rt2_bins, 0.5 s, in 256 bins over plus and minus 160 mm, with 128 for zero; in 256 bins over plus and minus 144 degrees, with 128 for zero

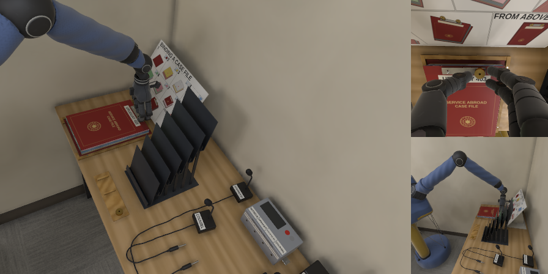R 708 -825 73, -1 1 -100, -87 -49 1, 28, tips 0 -26 176, 15 25 178, -15 25 178. Base. Camera -248 -946 1014, 67 -13 -73, -1 -98 18

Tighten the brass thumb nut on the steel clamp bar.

0 126 128 123 128 128 180 207 128 128 128 128 128 128 128 128 128 128 128 128
